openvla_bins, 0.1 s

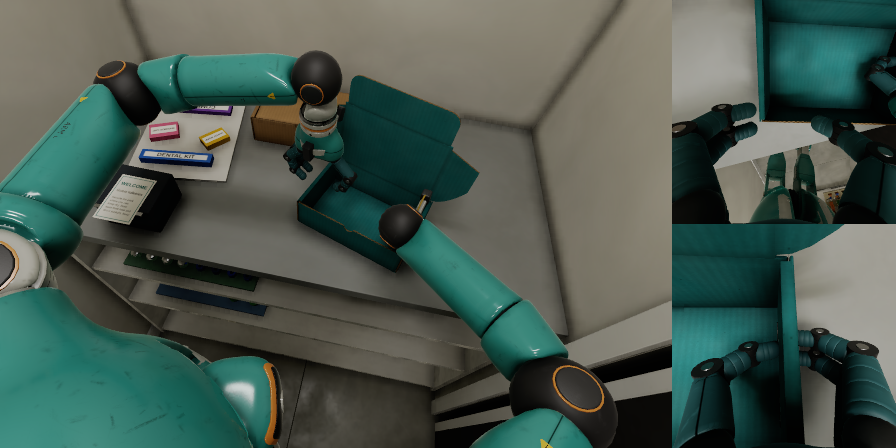R 180 18 781, 32 6 95, 87 38 -32, 5, tips 0 -12 129, 12 11 131, -12 10 131. L -30 -87 693, -1 50 86, 86 44 -25, 56, tips 0 37 135, 12 -36 136, -12 -36 136. Base. Camera 667, 7 -55 -83

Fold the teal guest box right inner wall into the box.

126 126 129 128 126 126 0 128 128 128 128 128 128 128 128 128 112 120 127 130 129 123 114 128 128 128 128 128 128 128 128 128 128 128 128
